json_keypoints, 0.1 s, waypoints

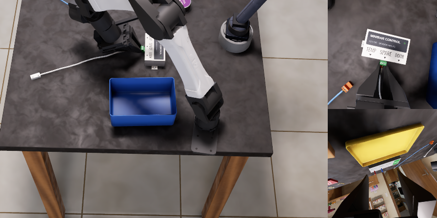R 315 -346 119, 59 39 -71, -34 91 22, 75. L 285 98 21, -42 -6 -91, -15 99 0, 14. Camera 172 1020 1308, 1 -49 -87, -99 -13 6
{"right": {"points": [244.2, -392.8, 203.7, 331.5, -389.6, 108.7, 299.0, -302.7, 129.2]}, "left": {"points": [335.0, 105.1, 129.7, 282.2, 114.3, 21.0, 287.3, 80.8, 20.9]}}

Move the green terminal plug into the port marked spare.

{"right": {"points": [244.3, -392.7, 203.7, 331.5, -389.5, 108.7, 299.0, -302.7, 129.2]}, "left": {"points": [332.7, 105.0, 129.7, 281.5, 109.4, 20.5, 285.2, 85.4, 20.6]}}
